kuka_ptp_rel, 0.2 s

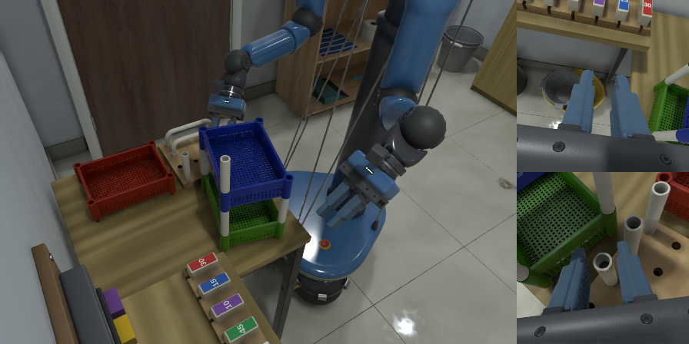R joints -22 -7 100 28 -50 142, 480 33 853, 49 59 -64, 77 -64 0, 31. L joints 50 -4 127 33 -84 143, 442 462 1013, 76 7 -64, 9 -100 0, 21. Torso joints 716. Base. Camera 790 786 1582, -35 -60 -72, -89 45 6

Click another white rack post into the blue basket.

R: PTP_REL {A1 -0.13, A2 0.26, A3 -3.07, A4 0.68, A5 2.69, A6 -1.10}
L: PTP_REL {A1 -0.02, A2 0.04, A3 -0.09, A4 -0.02, A5 0.03, A6 0.00}
